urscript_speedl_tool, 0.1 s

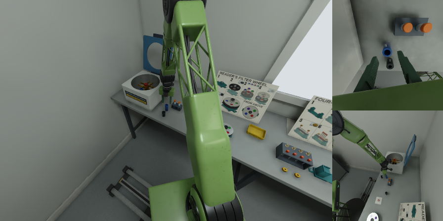R 6 702 768, 0 100 0, 96 0 -27, 50. Base. Head -12 46. Camera 794, 0 72 69, 100 0 0

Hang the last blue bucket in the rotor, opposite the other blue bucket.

speedl(in_tool([-0.004, 0.004, 0.022, 0.00, 0.00, -0.02]), a=5)
rq_move(141)
set_base([0.000, 0.000, 0.00])
set_head([0.00, 0.00])
